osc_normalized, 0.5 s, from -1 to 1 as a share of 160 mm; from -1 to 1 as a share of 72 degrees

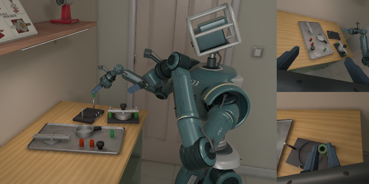R 528 -557 140, 74 -1 -68, -1 -100 0, 20. L 357 116 409, 48 -69 -54, -69 -68 26, 110. Base. Camera 542 1145 737, -16 -93 -33, -99 16 4

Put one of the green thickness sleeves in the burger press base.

[-0.007, -0.001, -0.124, 0.000, 0.005, -0.001, 0.73, 0.000, 0.000, 0.000, 0.000, 0.000, 0.000, -1.00, 0.000, 0.000, 0.000]
